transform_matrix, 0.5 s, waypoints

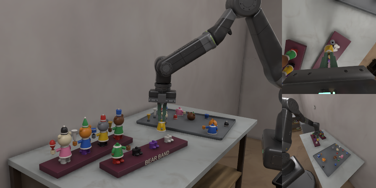R 580 146 124, 0 -1 -100, -97 -24 0, 7. Base. Camera 254 1192 458, 37 -91 -21, -93 -38 2
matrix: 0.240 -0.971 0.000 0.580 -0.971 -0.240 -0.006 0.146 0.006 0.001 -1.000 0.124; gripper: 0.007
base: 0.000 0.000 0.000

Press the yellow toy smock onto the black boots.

matrix: -0.183 -0.983 0.003 0.609 -0.983 0.183 -0.003 0.269 0.002 -0.004 -1.000 0.127; gripper: 0.000
